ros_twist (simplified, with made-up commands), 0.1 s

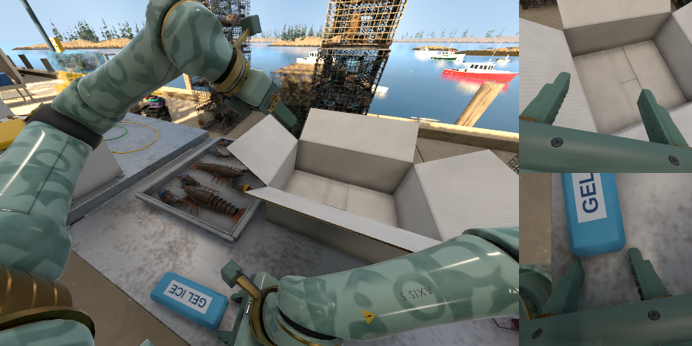R 281 141 776, -13 56 -82, 98 22 0, 50. L 572 203 1074, 70 -32 -64, -42 -91 0, 76. Base. Head 31 38. Camera 226 43 1204, 68 40 -61, 51 -86 0

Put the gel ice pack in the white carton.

right_twist: {linear: {x: 0.000, y: 0.000, z: 0.000}, angular: {x: 0.00, y: 0.00, z: 0.00}}
right_gripper: {position: 0.050}
left_twist: {linear: {x: 0.000, y: 0.000, z: 0.000}, angular: {x: 0.00, y: 0.00, z: 0.00}}
left_gripper: {position: 0.076}
cmd_vel: {linear: {x: 0.000, y: 0.000}, angular: {z: 0.00}}
head: {pan: 0.00, tilt: 0.00}
